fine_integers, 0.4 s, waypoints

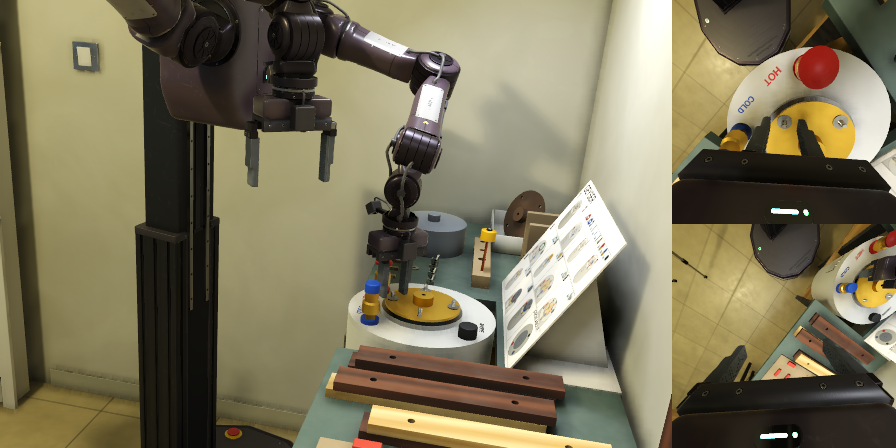R 323 -281 1158, 0 -1 -100, 58 82 -1, 110. L 405 12 881, 0 0 -100, 59 81 0, 38. Base. Camera 833 -1193 1430, -40 86 -31, 90 44 6
32303,-28065,115765,9513,29915,-108,11000,40512,1212,88078,-9682,-29853,-11,3772,0,0,0

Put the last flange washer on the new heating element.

32293,-27968,115793,9399,29967,-18,11000,41528,3026,91364,-9676,-29911,21,3772,-1,11,1
